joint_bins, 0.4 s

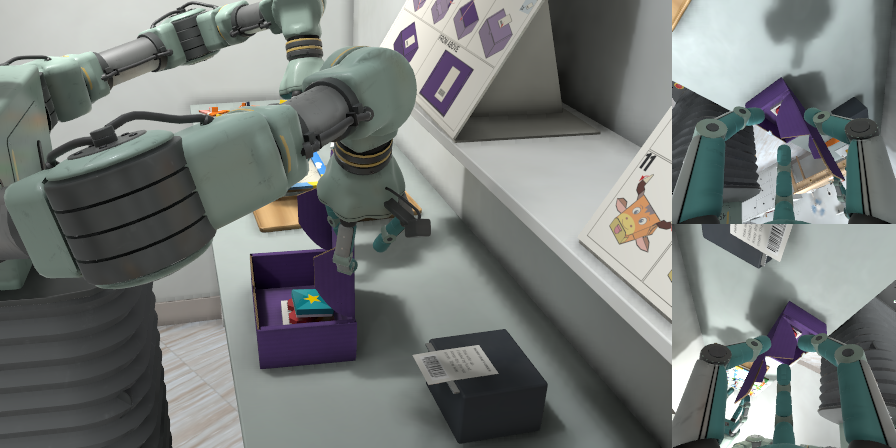R joints 119 47 -106 99 -82 85 24, 503 -174 982, 6 40 -92, -100 2 -6, 36, tips 0 -26 146, 23 13 147, -22 13 147. L joints 98 48 -78 100 -102 104 18, 500 177 970, 5 -41 -91, 99 -7 8, 53, tips 0 35 147, 30 -17 147, -29 -17 146. Torso joints 233. Base. Camera 350 -920 1386, 15 88 -44, 99 -16 1

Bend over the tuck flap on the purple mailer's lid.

151 103 121 139 103 135 255 18 128 134 125 120 124 123 136 123 123 99 133 119 161 117 99 93 143 128 132 128 132 125 128 124 126 128 128 128 128 128
